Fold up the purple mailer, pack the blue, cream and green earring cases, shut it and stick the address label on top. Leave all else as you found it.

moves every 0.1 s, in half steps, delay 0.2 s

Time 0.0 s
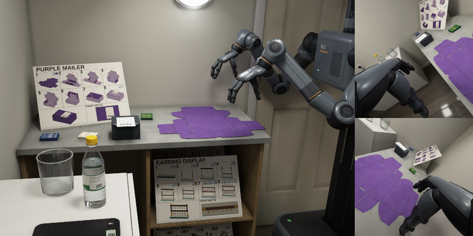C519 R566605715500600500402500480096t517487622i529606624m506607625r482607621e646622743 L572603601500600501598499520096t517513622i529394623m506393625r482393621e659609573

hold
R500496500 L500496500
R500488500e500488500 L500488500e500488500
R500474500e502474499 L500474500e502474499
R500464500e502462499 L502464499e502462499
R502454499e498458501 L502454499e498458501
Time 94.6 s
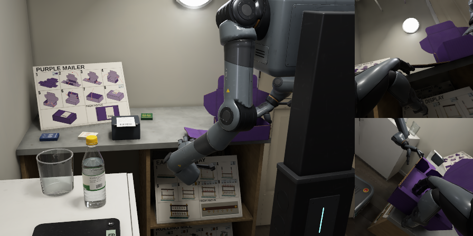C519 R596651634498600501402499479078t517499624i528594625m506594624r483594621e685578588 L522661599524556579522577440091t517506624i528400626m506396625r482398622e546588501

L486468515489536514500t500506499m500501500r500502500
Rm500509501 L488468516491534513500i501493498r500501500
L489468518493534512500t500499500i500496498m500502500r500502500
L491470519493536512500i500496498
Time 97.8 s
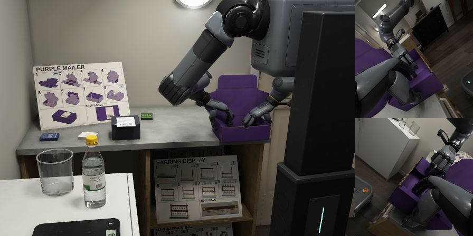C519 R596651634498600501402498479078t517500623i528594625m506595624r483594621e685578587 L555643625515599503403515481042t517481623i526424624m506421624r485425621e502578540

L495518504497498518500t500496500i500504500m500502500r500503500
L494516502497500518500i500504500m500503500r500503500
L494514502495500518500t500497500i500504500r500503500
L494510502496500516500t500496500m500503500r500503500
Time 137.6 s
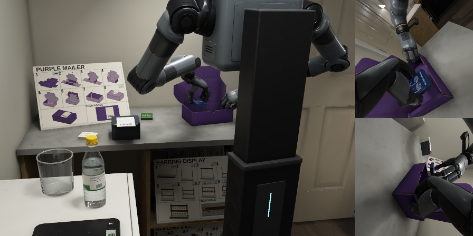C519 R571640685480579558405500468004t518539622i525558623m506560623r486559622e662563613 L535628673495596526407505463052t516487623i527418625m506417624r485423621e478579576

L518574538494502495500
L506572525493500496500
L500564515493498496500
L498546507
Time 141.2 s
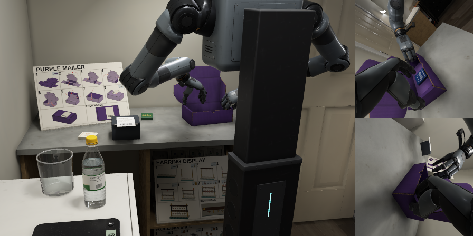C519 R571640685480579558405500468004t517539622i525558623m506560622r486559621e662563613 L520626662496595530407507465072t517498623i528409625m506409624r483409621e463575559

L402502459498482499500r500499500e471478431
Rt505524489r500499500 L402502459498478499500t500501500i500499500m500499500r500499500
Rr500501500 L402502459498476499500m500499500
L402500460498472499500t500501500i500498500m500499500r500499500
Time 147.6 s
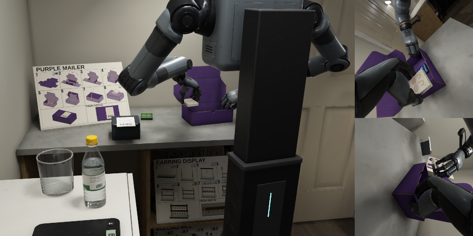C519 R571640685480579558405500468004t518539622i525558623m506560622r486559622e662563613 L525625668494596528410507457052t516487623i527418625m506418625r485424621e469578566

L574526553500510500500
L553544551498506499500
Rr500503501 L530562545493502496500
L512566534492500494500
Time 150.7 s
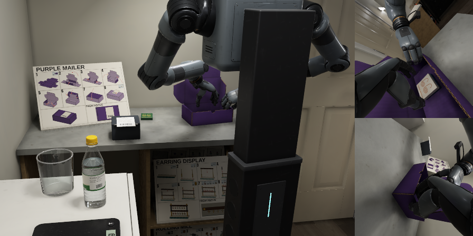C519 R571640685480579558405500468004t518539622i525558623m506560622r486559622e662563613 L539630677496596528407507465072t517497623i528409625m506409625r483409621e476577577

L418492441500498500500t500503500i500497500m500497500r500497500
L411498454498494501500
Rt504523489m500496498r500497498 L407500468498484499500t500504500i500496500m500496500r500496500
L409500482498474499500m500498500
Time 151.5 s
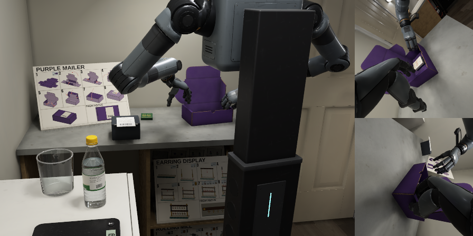C519 R571640685480579558405500468004t517539622i525558623m506560622r486559621e662563613 L503626660491596527416507446085t516504623i528402625m506403625r483403621e460574552

L450500509499464498500m500498500
Rr500501500 L453500512498464499500t500502500i500499500m500498500r500498500
L457500515498464499500
L459502517499464498500
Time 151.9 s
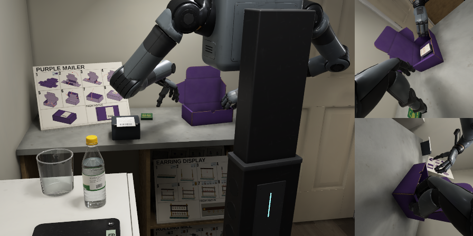C519 R571640685480579558405500468004t517539622i525558623m506560622r486559622e662563613 L491626662486596522434508425090t516507623i528400625m506400625r483400621e463577548

Rr500498500 L462502520499464498500
Rt504523489m500495498r501493497 L463502524498464501500
Rt505524489r500497499 L462504532498464501500
Rm500494498r500501500 L462510539499464498500
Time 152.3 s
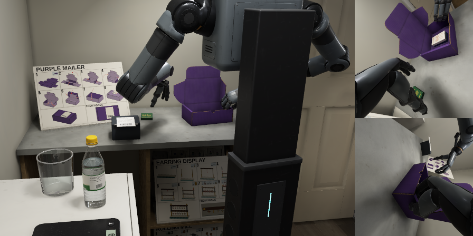C519 R571640685480579558405500468004t517539622i525558623m506560622r486559622e662563613 L482626666482597516457507410092t516508623i528400625m506399625r483399621e469581550

L463518544499466498500
Rm500494497r500499500 L463524549499466498500
L464526553500466500500
L467526552500468500500
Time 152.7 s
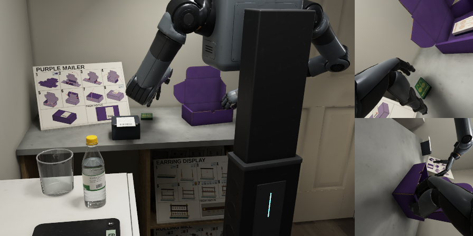C519 R571640685480579558405500468004t518539622i525558623m506560623r486559622e662563613 L474629674480598510483506402092t516508623i528400625m506399625r483399621e476584559

Rr500500501 L477522542498474501500
L485516532500482500500
L493508517500490500500
Rr500502500
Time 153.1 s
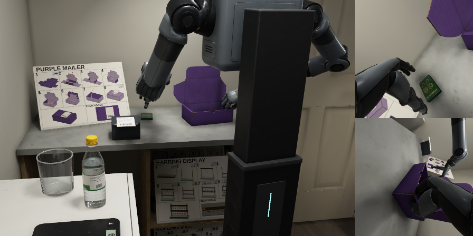C519 R571640685480579558405500468004t518539622i525558623m506560622r486559622e662563613 L467635684480598504505505400092t516508623i528400625m506399625r483399621e482583570

hold
hold
Rt504523489m500496498r500495498 L500520500
L500542500
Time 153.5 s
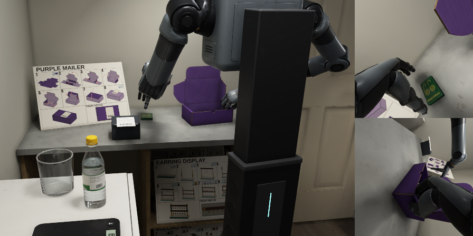C519 R571640685480579558405500468004t518539622i525558623m506560622r486561622e662563613 L467635685479598503508505400092t516508623i528400625m506399625r483399621e482583571

L500558500500502500500
Rt505524488m500494497r500500501 L500564500t501496500i500502500m500502500r500502500
L499552498t501491500i499508500m500508500r501507500
L499532498t500487500i499511500m500511500r501511500
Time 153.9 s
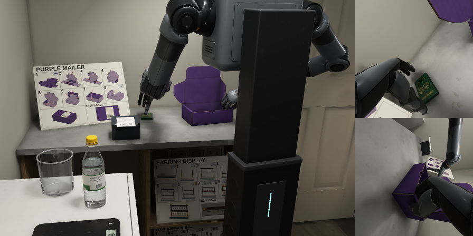C519 R571640685480579558405500468004t517539622i525558623m506560622r486558622e662563613 L467647685479598503507505400091t516507623i528400625m506399625r483399621e484583573

Rt505524489r500502500 L500514500t500488500i499511500m500511500r501511500
Lt500498500i500499500m500500499r501506500
Lt500494500i500502500m500501500r500505500
Ri499483493m500496499r500495498 Lt501489500i500505500m500502500
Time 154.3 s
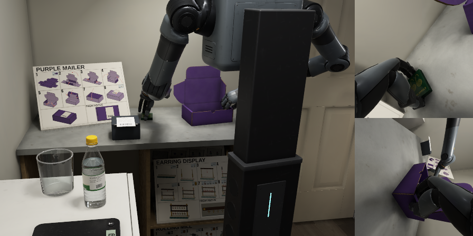C519 R571640685480579558405500468004t518539621i525558623m506560622r486560622e662563613 L467651685479598504507505400070t517496624i528410625m506409625r484411621e485583574

L500498500t501486500i499509500m500505500
Rr500494498 L500486500
Ri499482492m500494497r500500501 L500470500500502500500t501487500i499509500m500505500r500502500
L508446498500508500500
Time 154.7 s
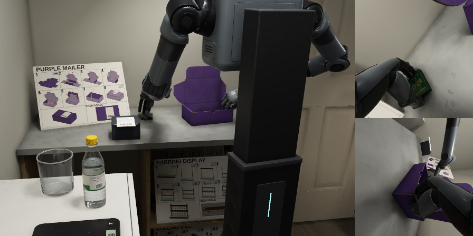C519 R571640685480579558405500468004t518539621i525558623m506560623r486558621e662563613 L467650685479598504507505400067t517493624i528410625m506409625r484414621e485583573

Rr500502501 L515426493500514500500
Rr500503500 L524420491500524500500
L533430486500532500500
Rt504523489i499483492m500496498r500497498 L542452481500536500500
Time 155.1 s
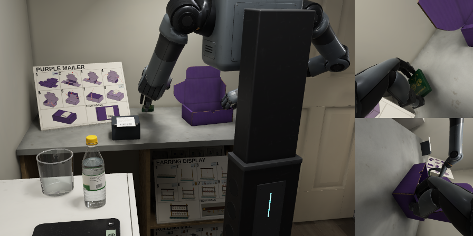C519 R571640685480579558405500468004t518539621i525558623m506560622r486560623e662563613 L470635684480598507496506400066t517493624i527411625m506410625r484415621e480583568

Rr501492497 L546474478500538500500
L548488473500538500500
Rt505524489i499482492m500494498r500499500 L550492470500536500500
L550494466500536500500
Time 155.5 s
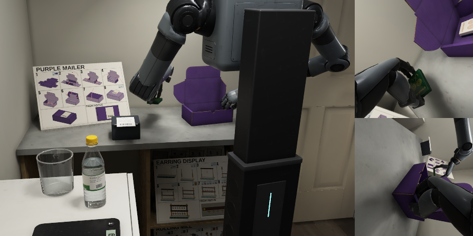C519 R571640685480579558405500468004t517538621i525558623m506560622r487557621e662563613 L480628679482597513469506405066t517493624i527411625m506410625r484415621e474582562

L550496466501536502500
L552496465501536502500
L554498465501536502500
L557498466502536501500
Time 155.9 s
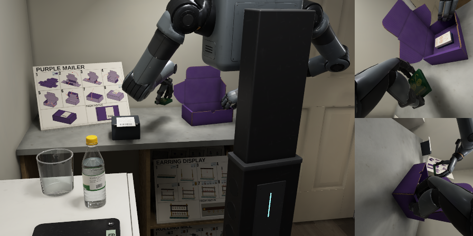C519 R571640685480579558405500468004t518538622i525558623m506559622r486558621e662563613 L491627671484597518444506417066t517493624i527411625m506410625r484415621e469580557

L560498469502536499500
L563498475502536499500
L568498484502534501500
L577500500501534504500
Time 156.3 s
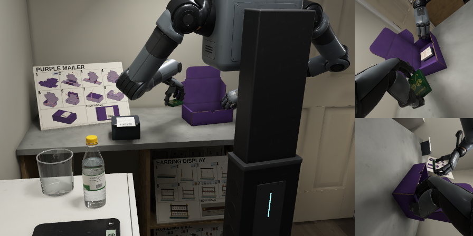C519 R571640685480579558405500468004t518538622i525558623m506559622r486558621e662563613 L505626664489596524424508436066t517493624i527411625m506410625r484415621e465578555

L588500515501532502500
L589504532501526502500
Rm500494497r500500501 L590508544502522501500
L588514551502518501500
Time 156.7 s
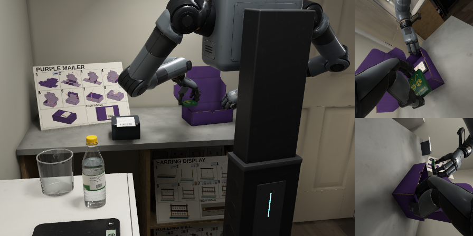C519 R571640685480579558405500468004t518538622i525558623m506559622r486558621e662563613 L523626667493596527411506456066t517493624i527411625m506410625r484415621e468578565

L581520553500512500500
Rr500503501 L560534555495506497500
L537550554493502496500
L516556539491500497500
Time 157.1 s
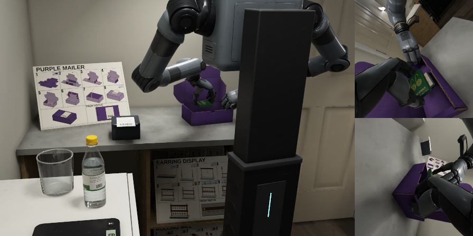C519 R571640685480579558405500468004t518538622i525558623m506559622r486559622e662563613 L540631678496596527407506465066t517493624i527411625m506410625r484415621e479577581

Ri499483493m500496498r500497498 L504552522493500496500
L500538508495500497500
Rt504523489r500495498 L499524504
Rt505524489i499482492m500494497r500498500 L498512501
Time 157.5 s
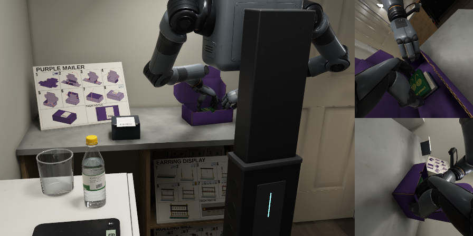C519 R571640685480579558405500468004t518539621i525558623m506560622r486559622e662563613 L543642684498598521407506465066t517493624i527411625m506410625r484415621e487575588

hold
Rr500501500
hold
Lt501490500i500506501m500503500
Rr500498500 Lt500497500i500502500m500501500
Rt504523489i499483492m500496498r500494498 Lt500501500i500499500m500499500r500499500
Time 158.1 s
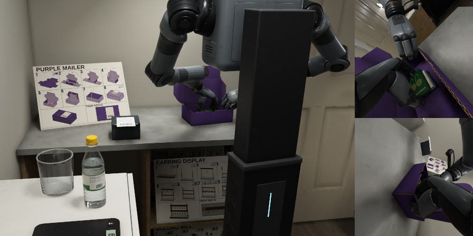C519 R571640685480579558405500468004t518539622i525558623m506560622r486558622e662563613 L543643684498598522407506465068t516494624i528410625m506409625r484415621e487575589

Rt505524489i499482492m500494498r500497500 Lt500501500i500499500m500499500r500498500
Rr500501500 Lt500502500i500498500m500498500r500497500
Lt500502500i500498500m500498500r500497500
Rr500502501 Lt500507500i500495500m500495500r499493500
Rr500499500 Lr499491500
Rt504523489i499483493m500496498r500495498 Lt501505500i500498500m500498500
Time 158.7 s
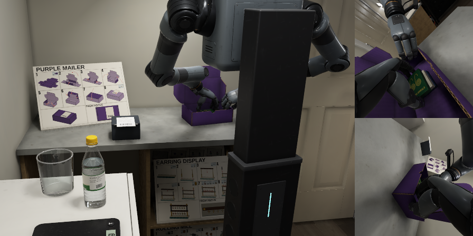C519 R571640685480579558405500468004t518539622i525558623m506559622r486559622e662563613 L543644684498598521407506465074t516497624i528407625m506406625r484411621e487575589

Rr500496498
Rt505524489i499482492m500494497r500501500 L501498502
L500486500
Rr500500501 L499470496
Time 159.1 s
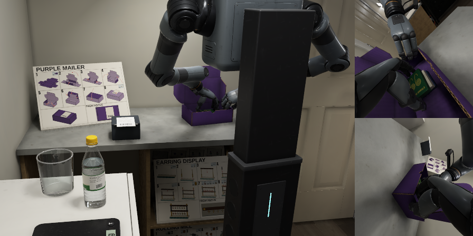C519 R571640685480579558405500468004t517539621i525558623m506560622r486558621e662563613 L543643684498598521407506465082t517502624i528405625m506404625r483404621e487575589

L493448483509500503500
L486432469518498505500
Rr500502500 L471440446519494509500e455526420
L455456428517490509500
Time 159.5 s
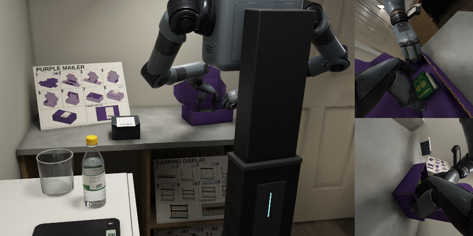C519 R571640685480579558405500468004t518539622i525558623m506559622r486559622e662563613 L541633681496596528407506465082t517502624i528405625m506404625r483404621e481577582

L446470418517484507500
Rt504523489i499483492m500496498r500495498 L443476421515478508500
Rr501493497 L449480442514472506500
L457480467516470504500
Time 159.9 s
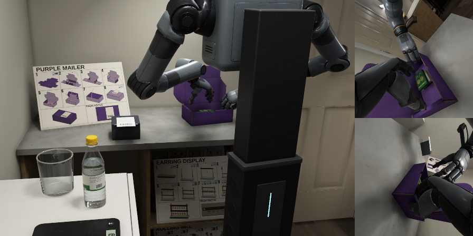C519 R571640685480579558405500468004t518539621i525558623m506560622r486560622e662563613 L530625665486591539411506455082t517502624i528405625m506404625r483404621e473582559

Rt505524489i499482492m500494497r500500501 L466482483518468503500
L474484491517466501500
L480486496516466499500
Rr500503501 L480486498516468499500
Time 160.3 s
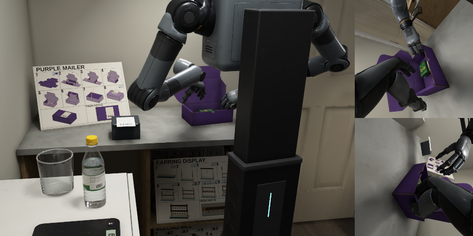C519 R571640685480579558405500468004t518538622i525558623m506559622r486558622e662563613 L522620660475586545424512436082t517502624i528405625m506404625r483404621e479587544

L483486499515468502500
L484488503515466502500
Ri499483493m500496499r500496498 L487490504516466499500e578512474
L487488504516466499500e561506482
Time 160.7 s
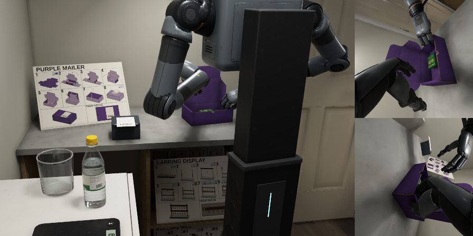C519 R571640685480579558405500468004t518538622i525558623m506559622r486561623e662563613 L517617660464581547443521421082t517502624i528405625m506404625r483404621e495591535

L487490504516468499500e549502489
Ri499482492m500494497r500499500 L485490507516468499500t500501500i500499500m500499500e543502496
L484490509518468499500e534502500
L484490509518470499500e521502506
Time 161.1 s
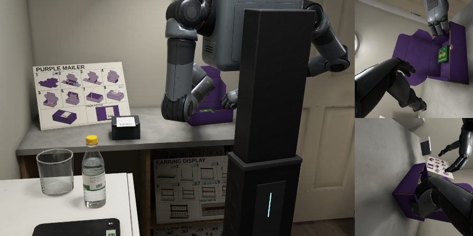C519 R571640685480579558405500468004t518539622i525558624m506560623r486558622e662563613 L514614661453576546465531412082t517503624i528404625m506404625r483404621e506592533

Rr500501500 L480494510520472498500e503502511
L475494516522474496500e484502515
L471498521524486491500e458500519
Rr500498500 L466500527525498486500e440498516
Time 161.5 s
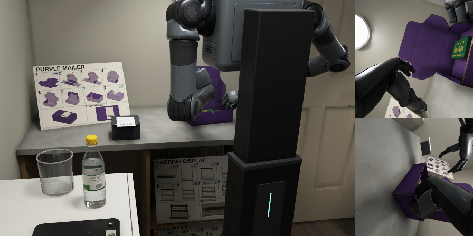C519 R571640685480579558405500468004t518539622i525558624m506560622r486559622e662563613 L509613663445570545485545412083t517503624i528404625m506403625r483404621e508592535

Ri499483492m500496498r500494498 L467502531523504479500e443496513
Ri499482492m500495498r500498500 L471502534523508472500
Rr500501500 L475500535522510470500
L475498535520512471500
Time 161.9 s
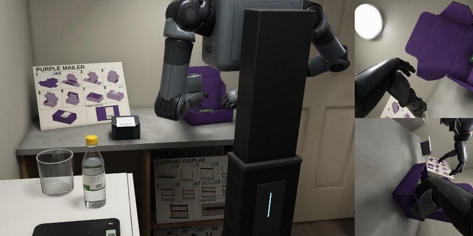C519 R571640685480579558405500468004t518538622i525558623m506560622r486558622e662563613 L503613670457569558492562422083t517503624i528404625m506403625r483404621e496592538

L473498535519512471500
Rr500499500 L471498536519512471500
L467498543518512470500
L465498550517512472500
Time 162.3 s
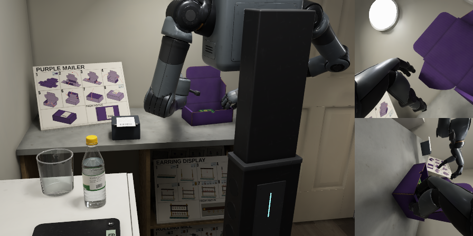C519 R571640685480579558405500468004t518538622i525558623m506560622r486559622e662563613 L497612679479566572502574433083t517503624i528404625m506403625r483404621e486589543

L479498556511508482500
L496498556
L509498545501500496500
Rr500501500 L512498532499500498500
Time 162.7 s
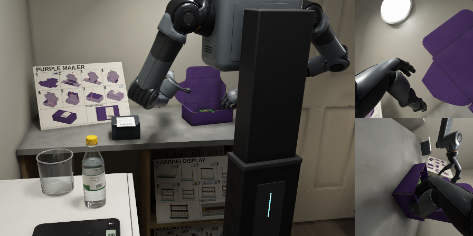C519 R571640685480579558405500468004t518538622i525558623m506560622r486559622e663563613 L494612690489563577507578437083t517503624i528404625m506403625r483404621e476584555

L509498516
L501500504
Ri499483492m500496498r500495498
hold
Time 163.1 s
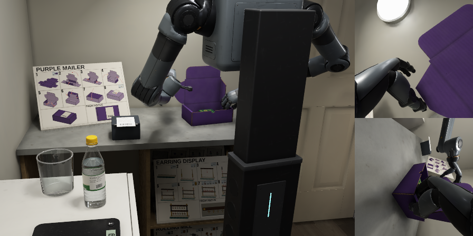C519 R571640685480579558405500468004t518539622i525558623m506560622r486560622e662563613 L496612694490563577508577437083t517503624i528404625m506403625r483404621e477584559

Ri499482492m500494497r500498500 L502500501
L512500498
Rr500501501 L523502493
Rr500502501 L534502481498500499500
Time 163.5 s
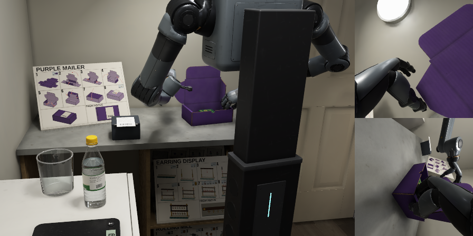C519 R571640685480579558405500468004t518538622i525558623m506559622r486558622e662563613 L497612694490563577508577437083t517503624i528404625m506403625r483404621e478585559

L539502471493502496500
L541504471488504487500t502500500
Rt504524489i499483493m500496499r500498498 L539506476484506475500t504500500
L531506486483510470500
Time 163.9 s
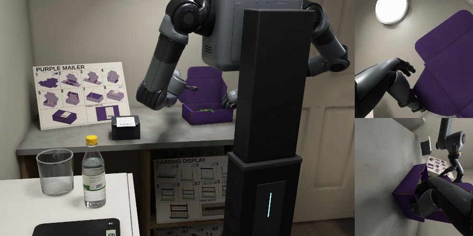C519 R571640685480579558405500468004t518538622i525558623m506559622r486560623e663563613 L504613689494567574510574433083t514503623i528404625m506403625r483404621e485588553

L526506496484512469500t504500500
Rr500495498 L520508504486512469500t504500500
Ri499482492m500495498r500499500 L514510506484510469500t502497500i500503500m500503500r500502500
L512514505481512470500t501494501i500502500m500501500
